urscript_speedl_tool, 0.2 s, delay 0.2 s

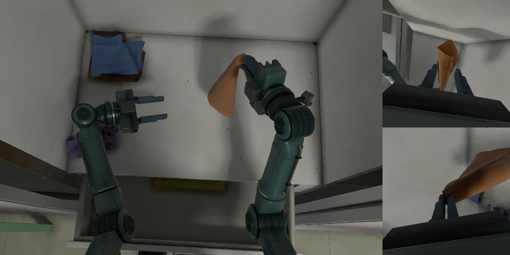R 140 782 374, -33 46 83, -2 87 -49, 7. L -73 979 331, 96 21 19, -19 -3 98, 41. Base. Camera 1916, 1 96 27, 100 -1 0

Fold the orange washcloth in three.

speedl(in_tool([0.000, 0.000, 0.000, 0.00, 0.00, 0.00]), a=5) # right
rq_move(244) # right
speedl(in_tool([0.000, 0.000, 0.000, 0.00, 0.00, 0.00]), a=5) # left
rq_move(160) # left
set_base([0.000, 0.000, 0.00])
